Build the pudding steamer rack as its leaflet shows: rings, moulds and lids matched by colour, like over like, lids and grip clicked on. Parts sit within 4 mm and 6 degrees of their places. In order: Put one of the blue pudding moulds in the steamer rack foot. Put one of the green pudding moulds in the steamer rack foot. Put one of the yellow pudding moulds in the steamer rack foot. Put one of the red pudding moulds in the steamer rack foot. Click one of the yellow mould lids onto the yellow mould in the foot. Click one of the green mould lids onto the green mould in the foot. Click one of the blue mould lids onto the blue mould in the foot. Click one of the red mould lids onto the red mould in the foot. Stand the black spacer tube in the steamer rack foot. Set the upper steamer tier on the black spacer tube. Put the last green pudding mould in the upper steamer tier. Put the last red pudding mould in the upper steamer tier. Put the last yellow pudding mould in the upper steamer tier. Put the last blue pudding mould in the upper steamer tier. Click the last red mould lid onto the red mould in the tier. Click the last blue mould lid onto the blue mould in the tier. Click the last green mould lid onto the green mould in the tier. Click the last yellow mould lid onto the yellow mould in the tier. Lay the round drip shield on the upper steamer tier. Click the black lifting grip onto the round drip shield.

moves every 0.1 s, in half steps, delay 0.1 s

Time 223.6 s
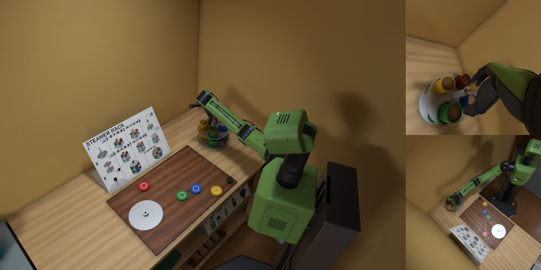C543 R518763574528596499505500600062t515508624i523585625m506585625r490540566e562737508

R415522461500464507500
R414524456500464507500
R414524453499464506500t500499500i500501500
R414526446497464507500
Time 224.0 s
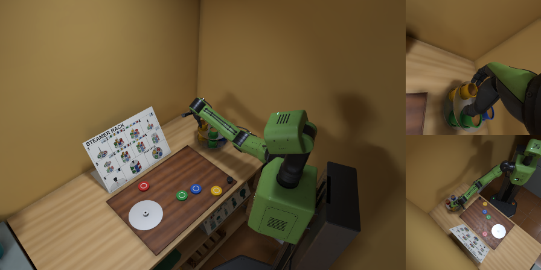C543 R501768565524597505479500598063t515508624i523585625m506586625r490540566e557742503

R412526443497464507500m500501500
R414528439497466507500
R414528436497466507500t500499500
R416528432497468507500
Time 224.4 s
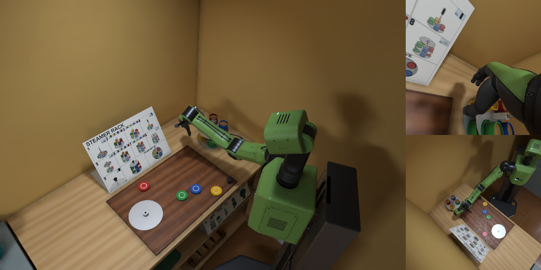C543 R481774551517598509451500587064t515507624i523586625m506587625r490540566e548749494

R418526428496468508500i500501500
R422526426495470506500
R425528424495472506500t500499500m500501500
R427528420495472506500
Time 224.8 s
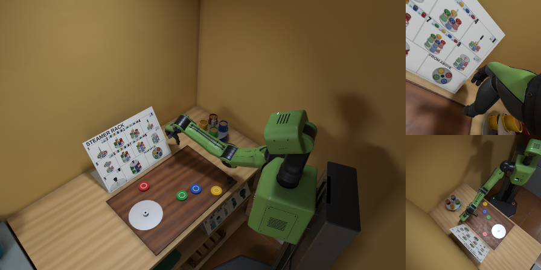C543 R467779538511599509435500576065t515507624i523587625m506587625r490540566e542752487

R430528417496472505500i500501500
R433528415496474505500
R437528413494474505500
R440528410494476505500
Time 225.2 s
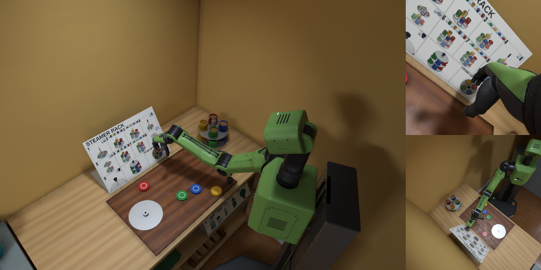C543 R452785521506600507422500562066t515506624i523588625m506588625r490540566e536755477

R443526408494476505500t500499500m500501500
R447528407494476505500
R449526406495476504500i500501500
R455526407495478504500
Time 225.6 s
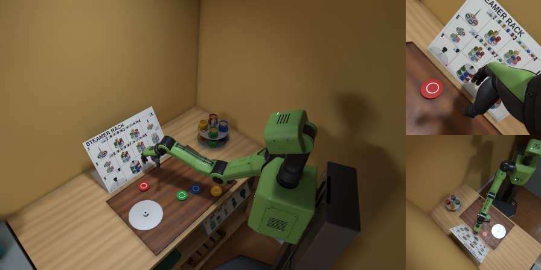C543 R441791502502600504412500547067t515506624i523588625m506588625r490540566e530757466

R460524411495480504500
R471520430494484502500
R481512450496490501500
R490504475
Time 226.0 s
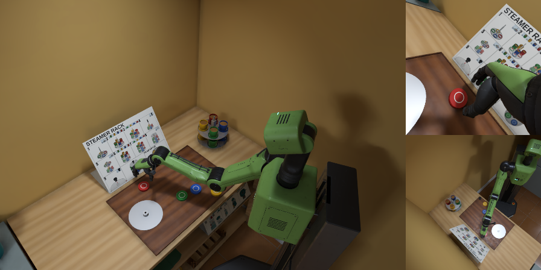C543 R434796485501600501406500535068t515505624i523589625m506588625r490540566e526758457

hold
hold
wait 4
R502520499
R502538499
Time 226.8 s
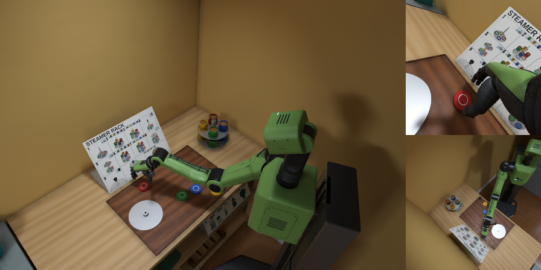C543 R433796483500600500406500534068t515505624i523589625m506588625r490540566e525758455

R502554499
R500556500
R500548500
R500532500
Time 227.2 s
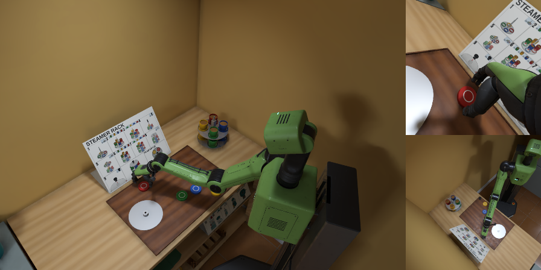C543 R433806483500600500406501534068t515505624i523589625m506588625r490540566e526759455

R500516500
hold
hold
Rt500504500i500496500m500496501
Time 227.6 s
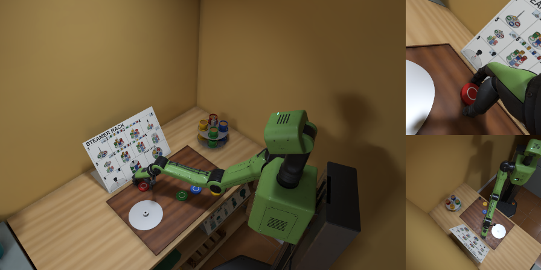C543 R433810483500600500406500534068t515505624i523589625m506588625r490540566e526759455

Rt500512500i500489500m500488501
Ri500489500m500488500
Rt500511500i500489500m500488500
Rt500503500i500500499m500499499
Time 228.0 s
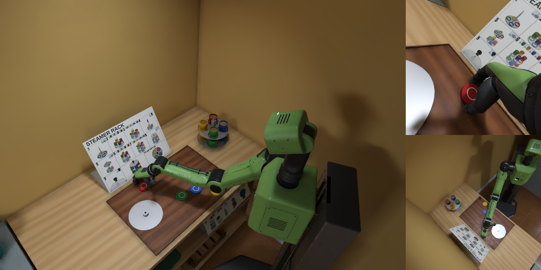C543 R433810483500600500406500534054t515511625i524581626m506581626r490540566e526759455

Rt501511499i500498500m500497499r500501498
Rt502518498i499495499m500494498r500500497
Rt501518497i499493499r500500497
Rt501518497i499490499m500490498r500500497
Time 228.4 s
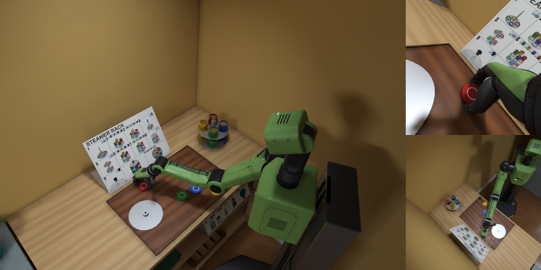C543 R433810483500600500406500534053t515513625i524581625m506581625r490540563e526759455

Rr500500497
Rr500500497
Rr500501497
hold
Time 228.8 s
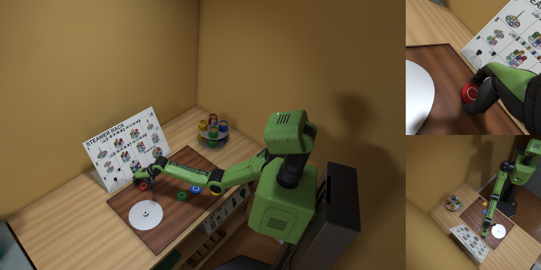C543 R433810483500600500406500534053t515513624i524580625m506581625r490540560e526759455

R500498500r500501498
R500482500
R500462500r500501498
R500440503
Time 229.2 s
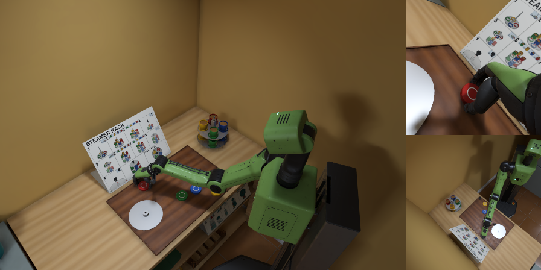C543 R433808483500600500406500534053t515513624i524580625m506581625r490542557e526759455

R502428513500504500500
R512438548500514500500
R523458582500524500500
R530474602500530500500
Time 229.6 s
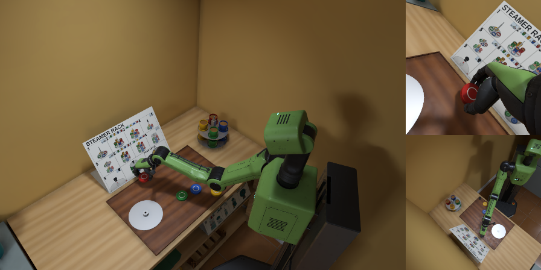C543 R435795490500600500409500540053t515513624i524580625m506581625r490542556e526758458

R534476604500532500500
R540478602500532500500
R543476600500534500500
R548476601500534500500
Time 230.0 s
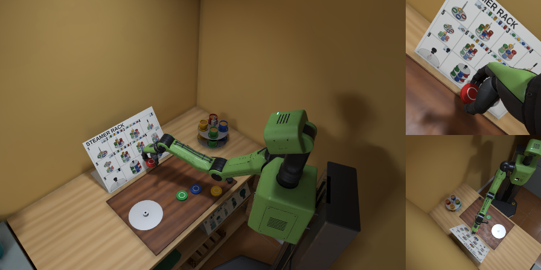C543 R442790511500600500420500561053t515513624i524580625m506581625r490542556e529755469

R552478598500534500500
R556478598502532499500
R559478595502532499500
R561478591500534500500
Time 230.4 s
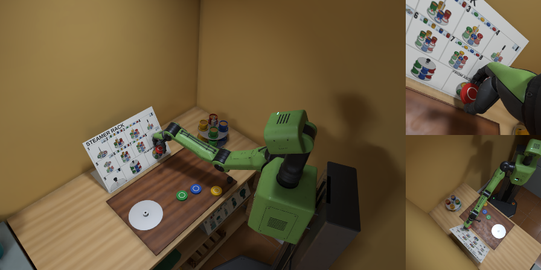C543 R454785534500600500440500580053t515513624i524580625m506581625r490542556e534750482

R565478589500536500500
R569476588500536500500
R572476586502534499500
R574478582502534499500
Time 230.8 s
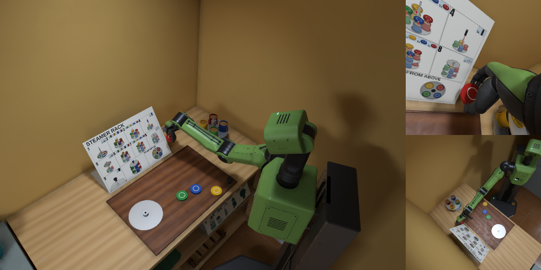C543 R466781551500600500460500591053t515513624i524580625m506581625r490542556e538747489

R578478577500536500500
R581478574500538500500
R583476573500536500500
R586478571502536499500
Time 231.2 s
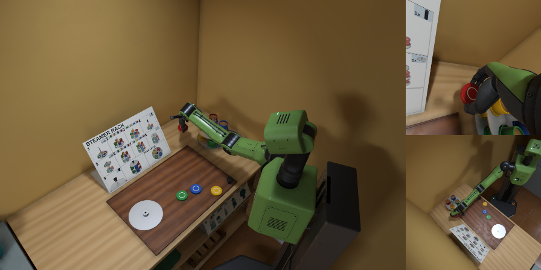C543 R482777567500600499485501599053t515513624i524580625m506581625r490542556e543742498

R588478567502536499500
R592478562500538500500
R592478559500538500500
R596478557502536499500
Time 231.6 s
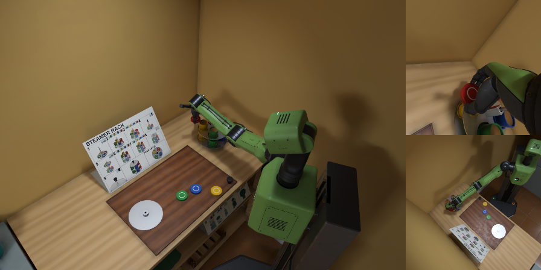C543 R500772582500600500512500599053t515513624i524580625m506581625r490542556e549736505

R596480554502536499500
R594486548500534500500
R587494541500530500500
R556514526500518500500
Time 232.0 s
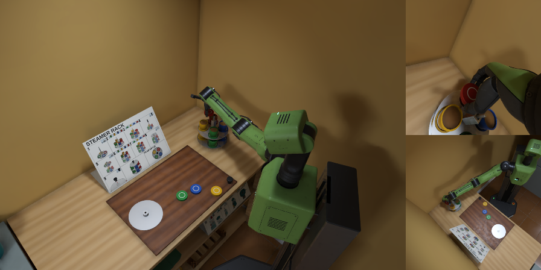C543 R519769593500600500537500593053t515513624i524580625m506581625r490542556e555729510

R524528510
R504524499
R500510497502500499500
hold
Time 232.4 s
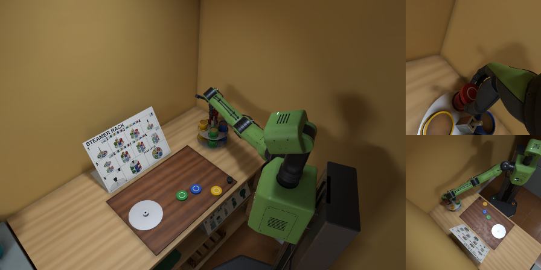C543 R524773595500600500541500591053t515513624i524580625m506581625r490542556e557728511

hold
hold
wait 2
R500512500500498500500t502530494i499485498m500485497
R500526500t503545486i498477496m499478494
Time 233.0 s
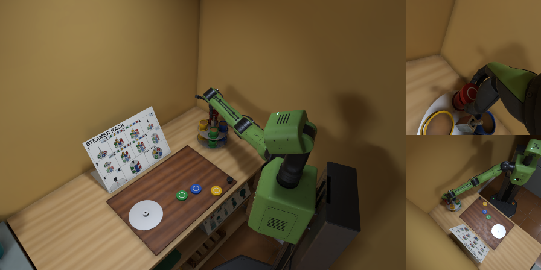C543 R524773595500600500541500591052t515513624i524580625m506581625r490542556e557729511

R499532498500498500500t504547484i498477495m499477493
R497526500500498500500t504548484i497476495m499476493r500501500
R499514498500498500500t505547483
hold
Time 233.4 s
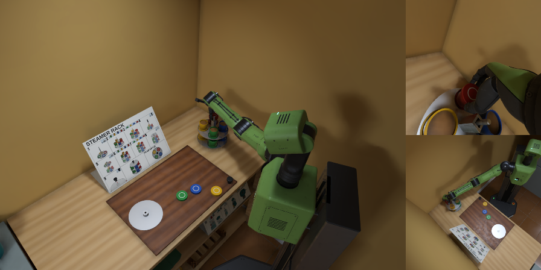C543 R524779595500600500540500592051t515514624i524579625m505580625r490543556e557730510

hold
R500502500
R500504500
R500510500500498500500
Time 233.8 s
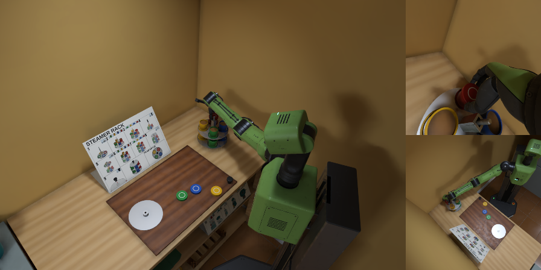C543 R524779595500600500540500592050t515515624i524580625m505581625r490543556e557730510

R500518500
R500526500500498500500
R500532500499496498500
R500532500
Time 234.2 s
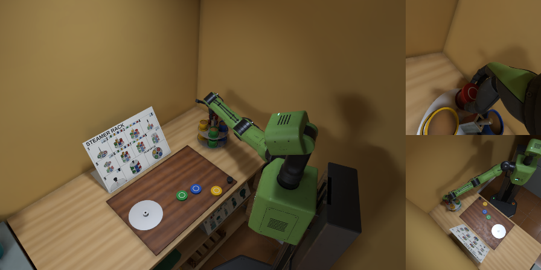C543 R524780595499600501538499592050t515515624i524580625m505581625r490543556e557730510

hold
hold
R502514499497502500500
R502502499497504500500
R501486502499504498500
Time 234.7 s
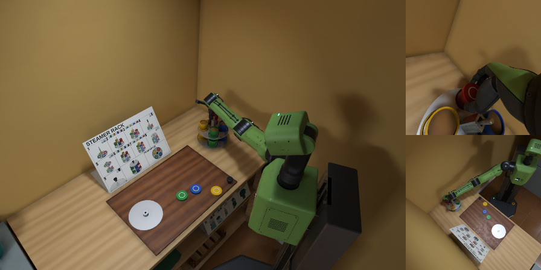C543 R524780595500600501538499593050t516515624i524580625m505581625r490543556e556730510

R502470499500504500500
R502460499500504500500
R500462497
R499478498
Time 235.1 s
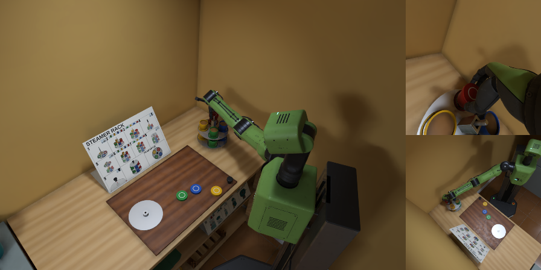C543 R524776595500600500541500591050t515515624i524580625m505581625r490543556e557729511

R500492500
hold
Rm501475492
hold
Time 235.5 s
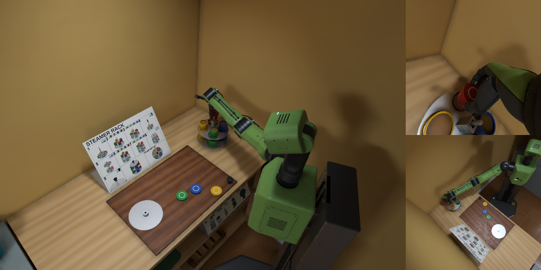C543 R524773595500600500541500591050t515515624i524580625m505581625r490543556e557728511

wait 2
R499506498502498499500
R499514498503496498500
R499522498503494498500
R499524498503492498500
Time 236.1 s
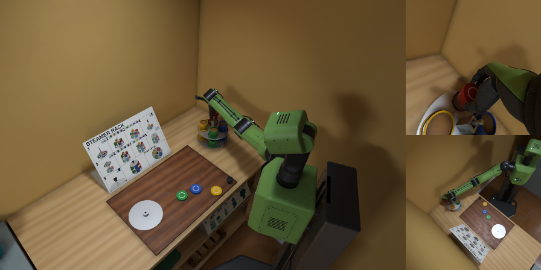C543 R524775595501600501539498592050t515515624i524580625m506581625r490543556e558730511

R499524498
R499520498500496500500t503536490i498481496m500480494
R499510498t501513499i499494500m500493499
Rt500499500i500501500m500501500
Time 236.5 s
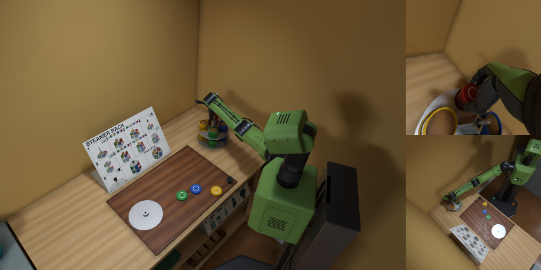C543 R524779595502600502536497593051t515514624i524580625m506581625r490543556e558732510

Rt500498500i500502500m500502500
Rt500498500i500503500m500503500
Rt500497500i500504500m500504500
Rt500489499i500510500m500510500r500498504
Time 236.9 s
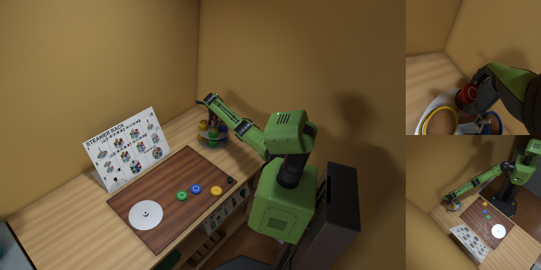C543 R524780595502600502536497593056t515511624i524582626m505583626r490543556e558732510

Rt500493500i500506500m501506500r500499505
Rt500497500i500501500m501501500r500499505
Rr500499505
Rt500502500r500499504
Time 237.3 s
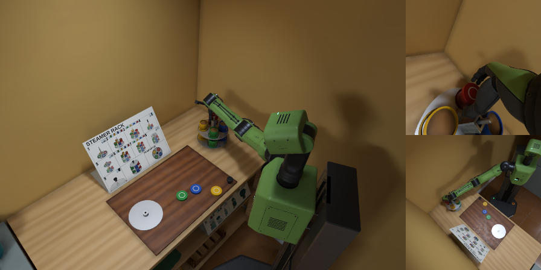C543 R524780595502600502536497593071t515503624i524589626m506590626r490542561e558732510

Rr500499504
hold
hold
R500480500500502500500
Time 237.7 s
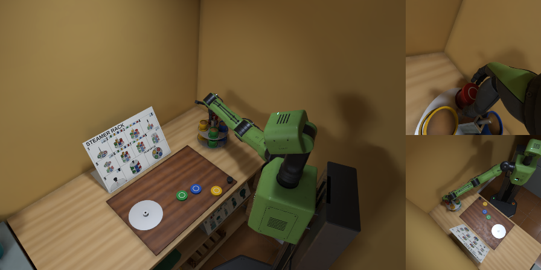C543 R524780595502600502536497593068t515505624i524588626m506588626r490541566e558732510

R496460495500504500500
R484444477500504500500
R466444453500504500500
R450468428500500500500
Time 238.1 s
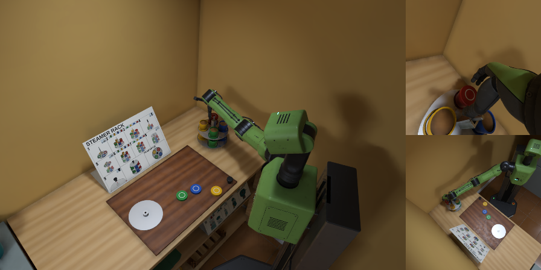C543 R522771592502600502538497593068t515505624i524588626m506588626r490541566e558731510

R441498409500494500500
R441514402497490500500
R444516400497484500500
R448516397498478501500
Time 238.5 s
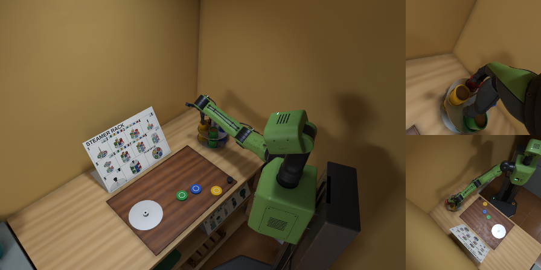C543 R510770574502600502533497594068t515505624i524588626m506588626r490541566e560739506

R452518394498474501500
R456516391497470500500
R460516391497466500500
R466516391497464500500
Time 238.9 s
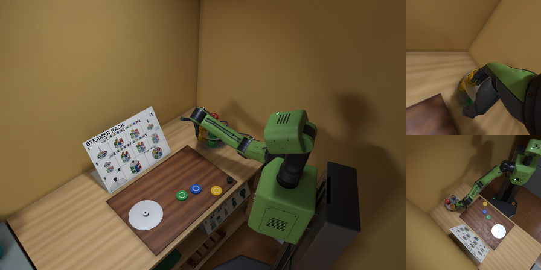C543 R502773552501600502514497599068t515505624i524588626m506588626r490541566e562749499

R471518395497462500500
R476516399497460500500
R481516402498460501500
R487516403498462501500
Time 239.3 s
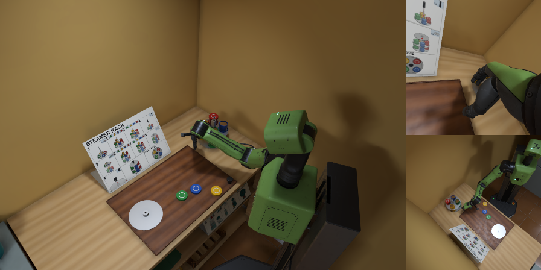C543 R497776530501600502486498599068t515505624i524588626m506588626r490541566e566758491

R492516404497462500500i500501499
R496514406497462500500
R499514407497462500500i500501500
R503514409497462500500
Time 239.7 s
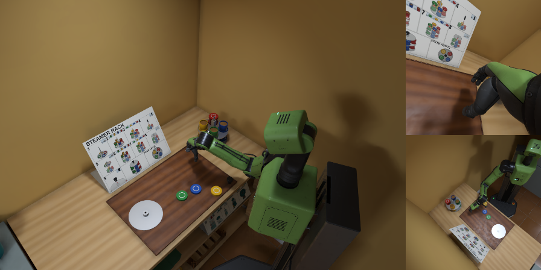C543 R496779511500600501460499591068t515505624i524588625m506588626r490541566e570766482

R507516408497462500500
R515518408498462501500
R519522410498462501500
R518542423499464498500
